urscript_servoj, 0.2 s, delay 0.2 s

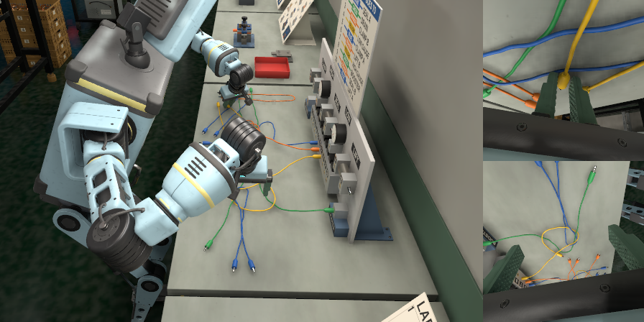R joints 109 75 -57 113 115 -102 -45, 406 -342 239, 0 34 -94, -100 1 0, 110. L joints 115 75 -108 118 74 -103 165, 352 469 18, -26 43 -86, -86 -51 1, 16. Torso joints 415. Base. Camera 393 -1113 912, 1 80 -60, 100 0 2
servoj([1.9072, 1.3028, -1.0013, 1.9686, 2.0008, -1.7749, -0.7855]) # right
rq_move(1) # right
servoj([2.0091, 1.3022, -1.8797, 2.0570, 1.2905, -1.8030, 2.8857]) # left
rq_move(217) # left
set_torso([0.415])
set_base([0.000, 0.000, 0.0000])

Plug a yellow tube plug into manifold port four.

servoj([2.0163, 1.3018, -1.8713, 2.0545, 1.2963, -1.8104, 2.8709]) # left
rq_move(255) # left
